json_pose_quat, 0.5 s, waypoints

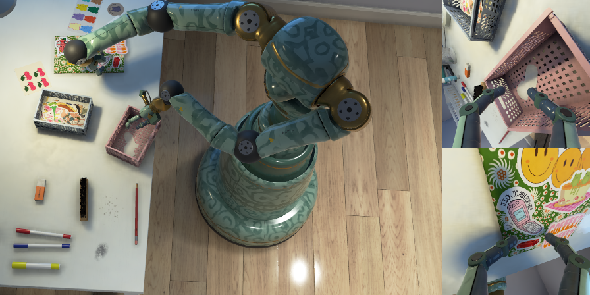R 338 -471 21, -44 1 -90, -60 -74 29, 29, tips 0 -4 94, 0 36 96. L 409 -243 65, 59 -22 -78, -73 26 -63, 24, tips 0 18 96, 0 -17 96. Camera 865 349 1669, -34 -22 -91, -72 68 11
{"right": {"position": [0.338, -0.471, 0.021], "rotation": [0.075, 0.909, -0.349, -0.214], "gripper": 0.029, "thumb": [0.000, -0.004, 0.094], "index": [0.000, 0.036, 0.096]}, "left": {"position": [0.409, -0.243, 0.065], "rotation": [0.190, -0.541, 0.772, -0.274], "gripper": 0.024, "thumb": [0.000, 0.018, 0.096], "index": [0.000, -0.017, 0.096]}}

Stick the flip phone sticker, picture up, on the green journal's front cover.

{"right": {"position": [0.338, -0.471, 0.025], "rotation": [0.072, 0.901, -0.375, -0.205], "gripper": 0.046, "thumb": [0.000, -0.030, 0.097], "index": [0.000, 0.030, 0.097]}, "left": {"position": [0.406, -0.242, 0.082], "rotation": [0.191, -0.541, 0.772, -0.274], "index": [0.000, -0.018, 0.096]}}
